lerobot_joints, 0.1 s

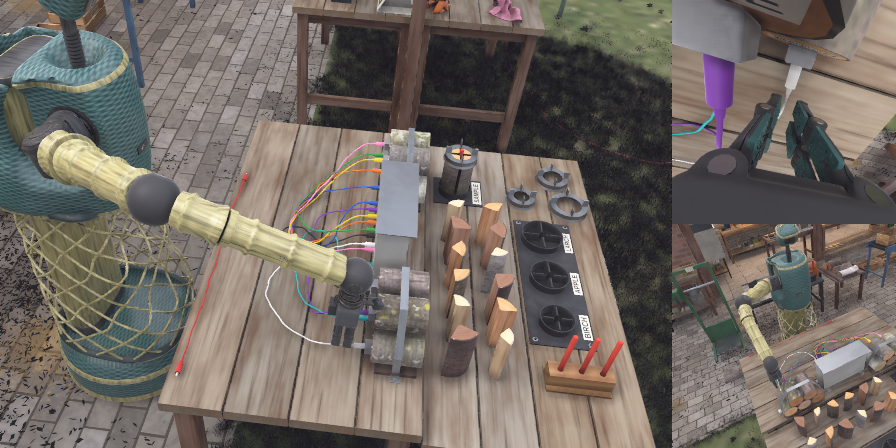R joints 112 32 36 61 -50 -71 4, 928 -432 78, -8 -1 -100, 10 -99 0, 18. Torso joints 634. Base. Camera 1082 -1440 1405, -14 72 -68, 97 22 5
{"j1.pos": 111.9, "j2.pos": 32.4, "j3.pos": 35.6, "j4.pos": 60.7, "j5.pos": -49.7, "j6.pos": -70.8, "j7.pos": 4.4, "grip.pos": 16, "t1.pos": 633.7, "forward.pos": 0.0, "left.pos": 0.0, "turn_left.pos": 0.0}

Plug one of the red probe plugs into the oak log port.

{"j1.pos": 117.1, "j2.pos": 33.8, "j3.pos": 34.0, "j4.pos": 64.8, "j5.pos": -48.8, "j6.pos": -72.2, "j7.pos": 11.3, "grip.pos": 16, "t1.pos": 634.4, "forward.pos": 0.0, "left.pos": 0.0, "turn_left.pos": 0.0}
